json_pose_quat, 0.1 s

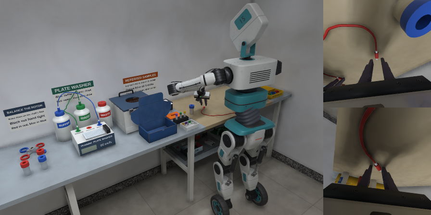R 386 -278 18, 47 -53 -70, 75 67 0, 36. L 437 96 50, 41 -42 -81, 70 71 -1, 29. Base. Camera -1161 1104 857, 85 -32 -41, -37 -93 -4
{"right": {"position": [0.386, -0.278, 0.018], "rotation": [0.351, 0.377, 0.843, -0.156], "gripper": 0.036}, "left": {"position": [0.437, 0.096, 0.050], "rotation": [0.284, 0.361, 0.880, -0.120], "gripper": 0.029}, "base": [0.000, 0.000, 0.000]}

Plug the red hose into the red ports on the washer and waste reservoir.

{"right": {"position": [0.383, -0.275, 0.018], "rotation": [0.351, 0.378, 0.842, -0.156]}, "left": {"position": [0.435, 0.097, 0.028], "rotation": [0.288, 0.390, 0.865, -0.130], "gripper": 0.027}}
